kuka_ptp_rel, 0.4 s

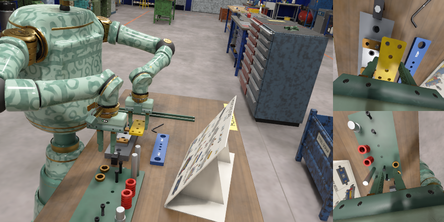R joints 80 62 -84 121 116 -108 -10, 383 -274 164, -1 -1 -100, -97 -24 1, 27. L joints 83 21 -103 113 101 -93 47, 346 46 86, 1 -1 -100, 97 25 1, 56. Torso joints 421. Base. Camera 786 -957 663, -28 87 -42, 94 34 9

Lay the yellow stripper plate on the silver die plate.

R: PTP_REL {A1 0.02, A2 -0.07, A3 -0.02, A4 -0.07, A5 0.02, A6 -0.03, A7 0.02}
L: PTP_REL {A1 -0.31, A2 -5.44, A3 -1.97, A4 3.19, A5 -1.36, A6 -0.21, A7 8.85}
L: GRIP(45.4)
